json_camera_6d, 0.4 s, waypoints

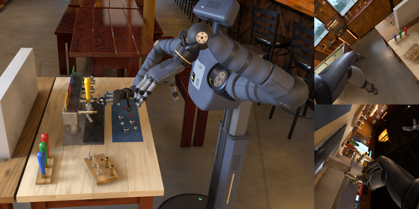R -310 -23 1757, -99 1 -16, 16 31 -94, 5, tips 14 33 124, 24 57 126, 6 50 124, -10 41 57, -21 41 52. L 1 -16 975, -6 88 47, 98 -4 21, 96, tips 15 12 123, 21 -106 124, 4 -106 125, -13 -107 122, -28 -104 102. Base. Camera 969, 6 -88 -47
{"right": {"position": [-0.310, -0.023, 1.757], "rotation": [-0.040, 0.951, 0.307, 0.160, 0.310, -0.937], "gripper": 0.005, "thumb": [0.014, 0.033, 0.124], "index": [0.024, 0.057, 0.126], "middle": [0.006, 0.050, 0.124], "ring": [-0.010, 0.041, 0.057], "little": [-0.021, 0.041, 0.052]}, "left": {"position": [0.001, -0.016, 0.975], "rotation": [-0.205, -0.469, 0.859, 0.977, -0.042, 0.210], "gripper": 0.096, "thumb": [0.015, 0.012, 0.123], "index": [0.021, -0.106, 0.124], "middle": [0.004, -0.106, 0.125], "ring": [-0.013, -0.107, 0.122], "little": [-0.028, -0.104, 0.102]}, "base": [0.000, 0.000, 0.000]}

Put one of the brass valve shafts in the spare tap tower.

{"right": {"position": [-0.312, -0.024, 1.757], "rotation": [-0.041, 0.951, 0.307, 0.160, 0.310, -0.937], "gripper": 0.000, "thumb": [0.018, 0.043, 0.121], "index": [0.022, 0.048, 0.123], "middle": [0.006, 0.049, 0.123], "ring": [-0.010, 0.042, 0.056], "little": [-0.021, 0.041, 0.051]}, "left": {"position": [0.001, -0.016, 0.974], "rotation": [-0.205, -0.469, 0.859, 0.977, -0.042, 0.210], "gripper": 0.096, "thumb": [0.015, 0.012, 0.123], "index": [0.021, -0.106, 0.124], "middle": [0.004, -0.106, 0.125], "ring": [-0.013, -0.107, 0.122], "little": [-0.028, -0.104, 0.102]}, "base": [0.000, 0.000, 0.000]}
